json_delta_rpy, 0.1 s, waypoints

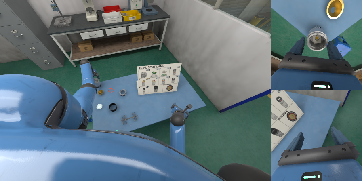R 452 -237 160, 70 -30 -64, -39 -92 0, 94. L 522 610 99, -1 1 -100, -94 34 1, 76. Base. Camera 95 22 849, 50 16 -85, 31 -95 0

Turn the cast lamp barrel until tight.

{"right": {"position": {"x": 0.3, "y": -0.3, "z": 0.2}, "rotation": {"roll": 0.3, "pitch": 0.8, "yaw": -0.1}}, "left": {"rotation": {"roll": 0.0, "pitch": 0.0, "yaw": 29.0}}, "base": {"forward": 0.0, "left": 0.2, "turn_left": 0.0}}
